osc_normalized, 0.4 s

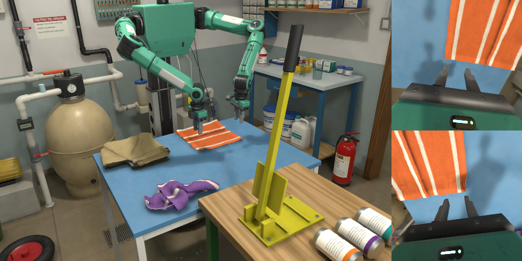R 611 -101 936, -8 2 -100, 100 -1 -8, 38. L 613 152 934, -7 -4 -100, -100 1 7, 40. Base. Camera 1905 -784 1586, -81 42 -41, 48 88 -5

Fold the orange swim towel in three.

[0.049, 0.001, 0.001, -0.026, -0.087, 0.005, 0.30, 0.059, 0.004, 0.005, 0.011, -0.077, 0.001, 0.28, 0.000, 0.000, 0.000]
